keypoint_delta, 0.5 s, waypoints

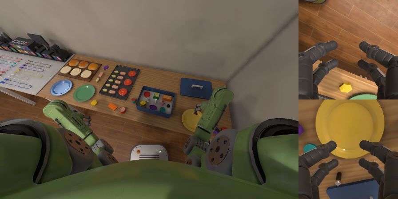R 386 696 278, 0 100 0, -90 0 44, 38, tips 19 -27 146, 18 27 146, -18 27 147, -18 -27 146. L -465 707 204, -1 100 -1, -98 -1 -21, 36, tips 19 26 146, 18 -26 146, -18 -26 146, -18 26 146. Base. Head 0 60. Camera 820, 0 87 49, 100 0 0

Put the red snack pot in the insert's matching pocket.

R500500500504500498496500502t500500500i500500500m500500500r500500500 L606512590491501513512500487t500505500i500495500m500496500r500505500 B500500500
